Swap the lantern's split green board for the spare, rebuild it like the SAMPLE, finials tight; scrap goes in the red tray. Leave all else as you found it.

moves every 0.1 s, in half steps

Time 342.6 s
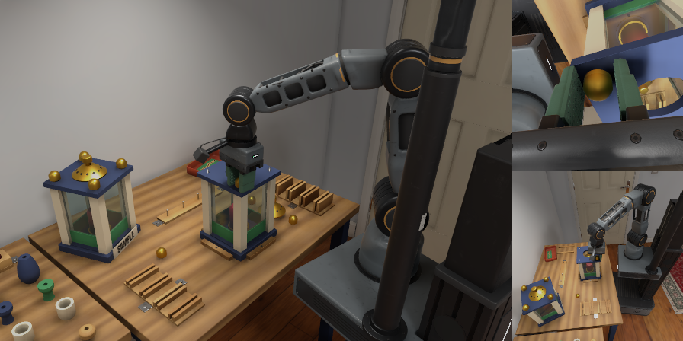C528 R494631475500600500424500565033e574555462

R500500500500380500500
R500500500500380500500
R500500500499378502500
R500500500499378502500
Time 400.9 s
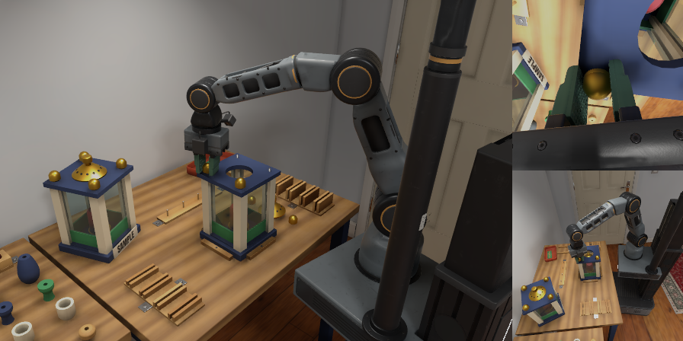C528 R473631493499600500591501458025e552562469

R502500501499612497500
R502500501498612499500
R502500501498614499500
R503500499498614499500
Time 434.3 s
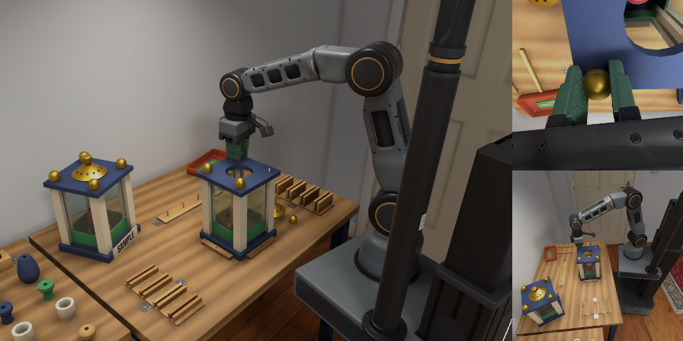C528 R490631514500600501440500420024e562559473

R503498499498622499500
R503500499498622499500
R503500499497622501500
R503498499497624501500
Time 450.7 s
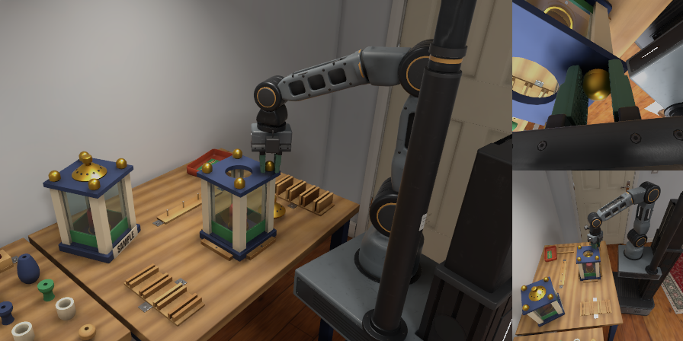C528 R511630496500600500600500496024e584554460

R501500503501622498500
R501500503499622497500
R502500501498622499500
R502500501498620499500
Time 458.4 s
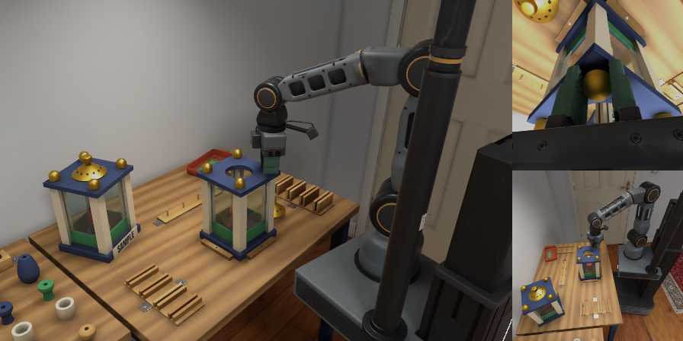C528 R511631496500600500508500400025e584554460

R500498500498622499500
R500498500498622499500
R500498500498622499500
R500498500497620501500
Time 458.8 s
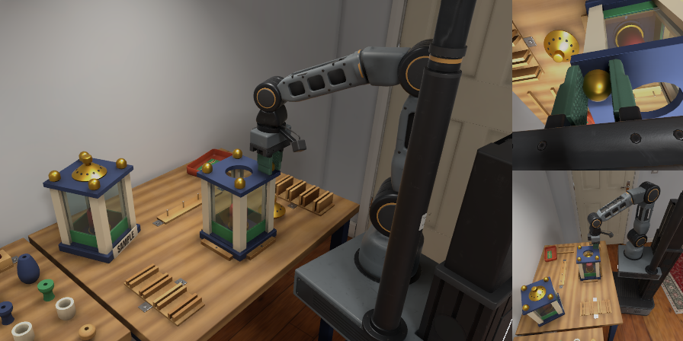C528 R511631496500600500427501432025e584554460

R500498500499620502500
R500498500500622500500
R500498500498622499500
R500498500498620499500
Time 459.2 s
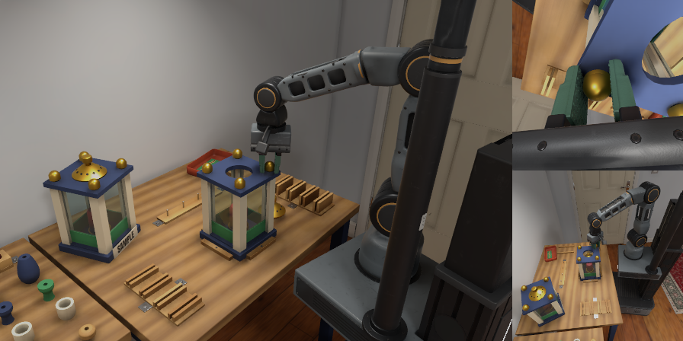C528 R511631496500600500401500514025e583554460

R500498500500620500500
R500498500500622500500
R500498500500622500500
R500498500498622499500
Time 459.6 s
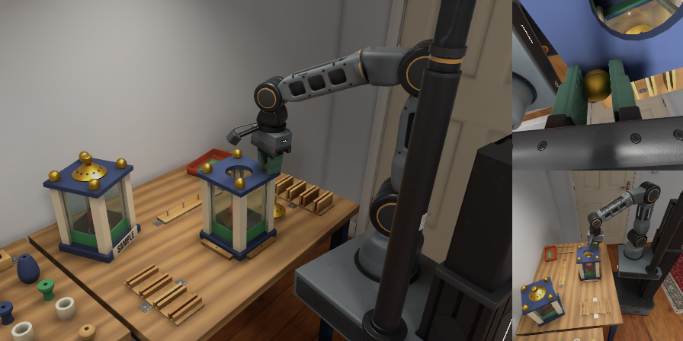C528 R511631496500600500449500586025e584554460

R500498500498622499500
R500498500498620499500
R500498500498594499500
R500498500498548499500
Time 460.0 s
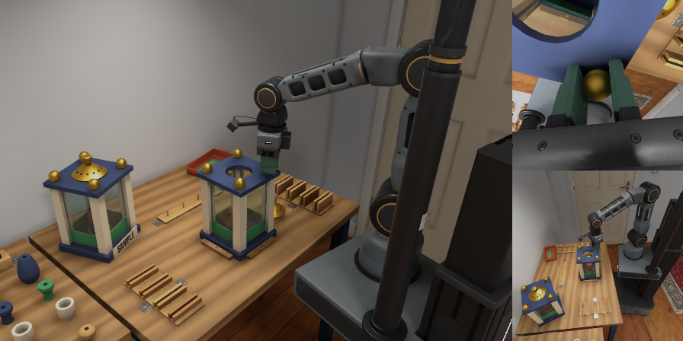C528 R511631496500600500521500598025e584554460

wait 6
R500496500
hold
hold
R500496500500500500510
R500496500500500500508
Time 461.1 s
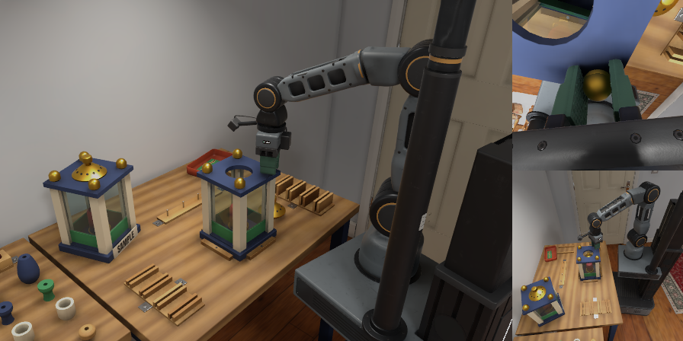C528 R511631496500600500523500597025e584554460

hold
hold
hold
hold
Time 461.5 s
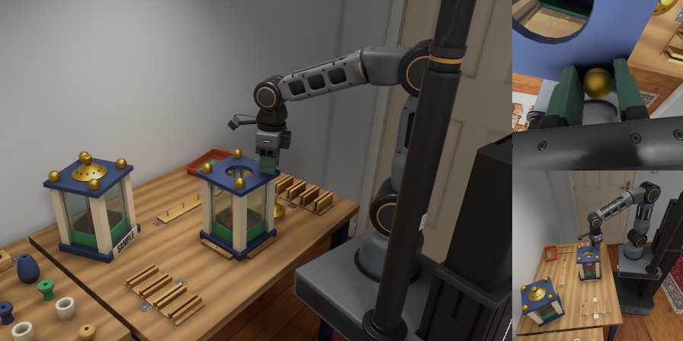C528 R511630496500600500523500597033e584554460

R500502500500474500500
R500502500500426500500
R500500500500392500500
R500500500500380500500
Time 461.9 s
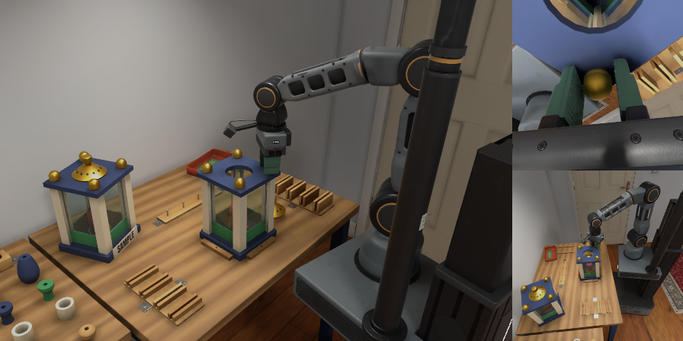C528 R511630496500600500467500594033e584554460

R500500500499378502500
R500500500499378502500
R502500501502380501500
R502500501502380501500
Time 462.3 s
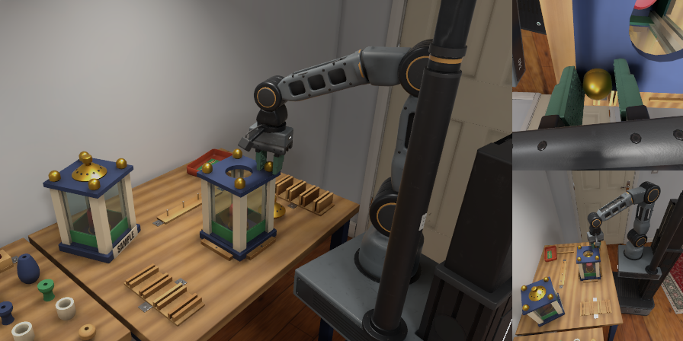C528 R511630496500600500406500533033e584554460

R500500500500378500500
R500500500500378500500
R500500500502378501500
R500500500502380501500
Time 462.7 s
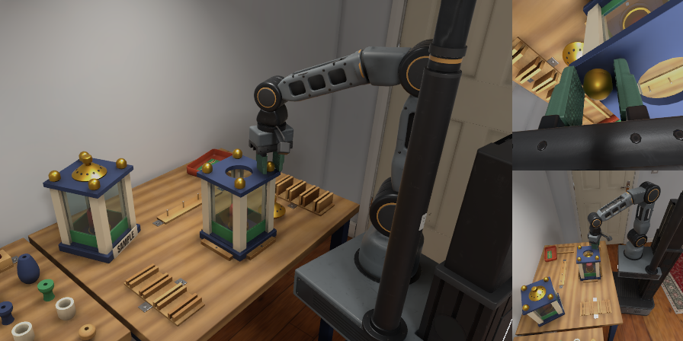C528 R511630496500600500415500447033e584554460

R500500500500380500500
R500500500500378500500
R500498500500378500500
R500498500502380501500
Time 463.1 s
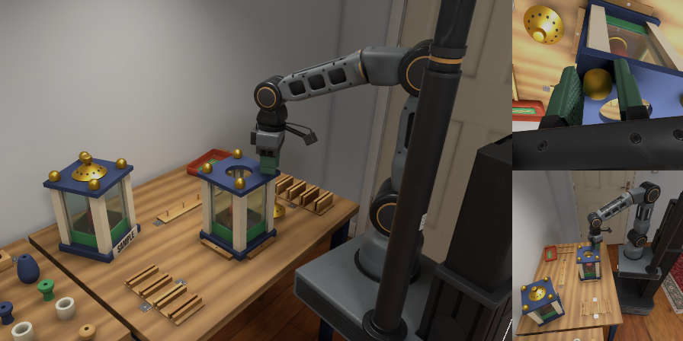C528 R511630496500600500488500401033e584554460

R500500500502380501500
R500500500500378500500
R500500500500378500500
R500500500500380500500
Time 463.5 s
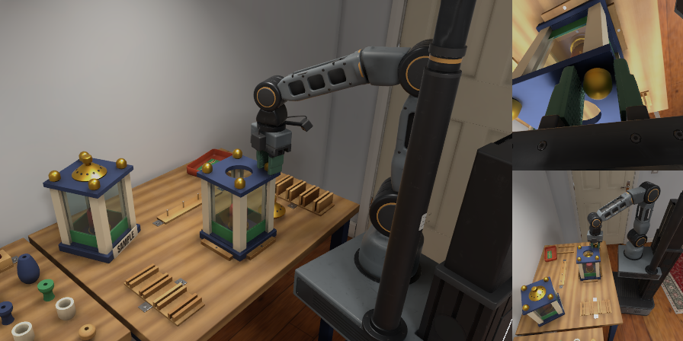C528 R511630496500600500570500429033e584554460

R500500500502380501500
R500500500502378501500
R500500500500378500500
R500500500500378500500
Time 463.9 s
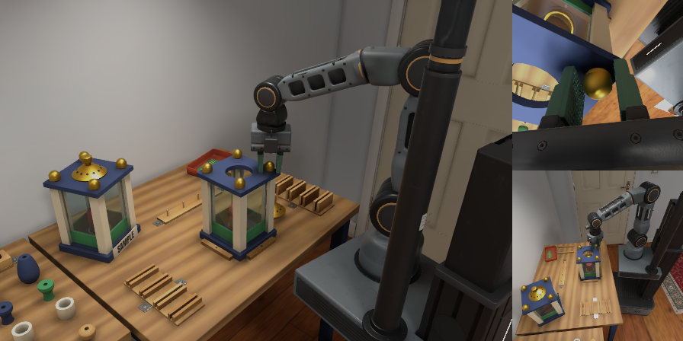C528 R511630496500600500599500510033e584554460

R500500500500380500500
R502500501501380503500
R500500500501406503467
R500500500500452500500
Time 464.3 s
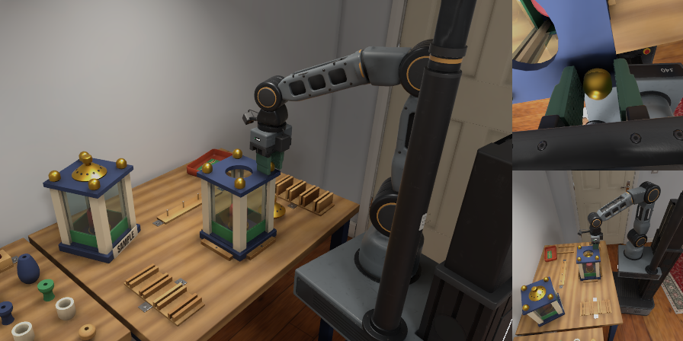C528 R511630496500600500566500575033e584554460

hold
hold
hold
hold
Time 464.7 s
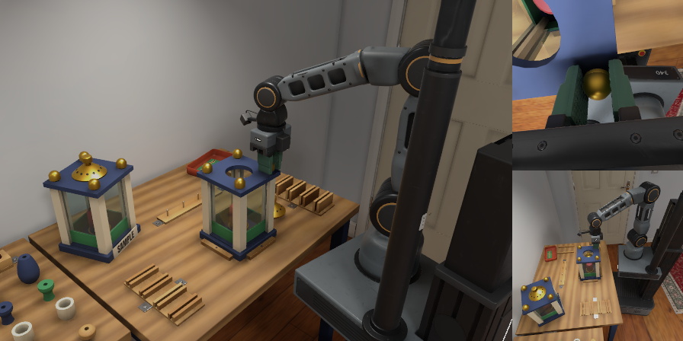C528 R511630496500600500564500576024e584554460

R500500500500528500500
R500500500500574500500
R500500500500608500500
R500500500500620500500
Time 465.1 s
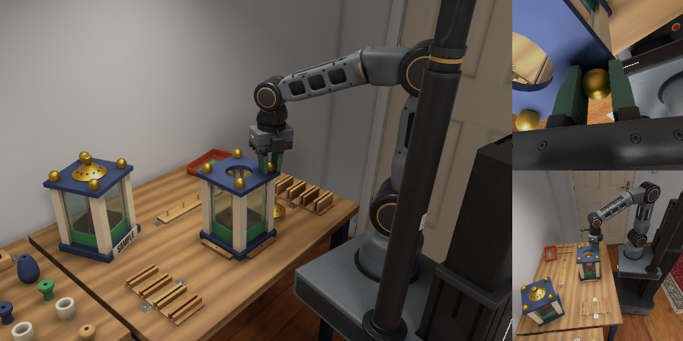C528 R511630496500600500596500529024e584554460

R500500500498622499500
R500500500498620499500
R500500500498620499500
R500500500498620499500
